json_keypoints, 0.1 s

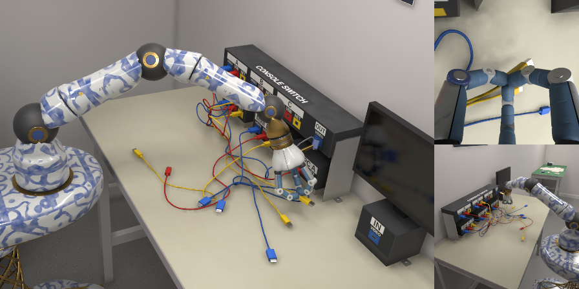R 650 -374 52, 21 -46 -86, -62 -75 25, 2, tips 0 -6 132, 8 5 129, -9 7 133. Base. Camera -131 -1223 909, 43 72 -53, 88 -47 7
{"arm": {"points": [625.5, -319.2, 155.2, 657.0, -366.1, 48.8, 643.5, -382.4, 54.2], "thumb": [0.0, -5.9, 132.5], "index": [7.8, 4.9, 128.6], "middle": [-9.1, 7.3, 132.7]}, "base": [0.0, 0.0, 0.000]}

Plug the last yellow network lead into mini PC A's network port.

{"arm": {"points": [622.4, -319.5, 158.5, 653.4, -367.1, 52.3, 641.0, -382.0, 57.2], "thumb": [0.0, 0.9, 127.5], "index": [4.2, 2.9, 126.6], "middle": [0.3, 0.4, 125.3]}, "base": [0.1, 0.0, 0.000]}
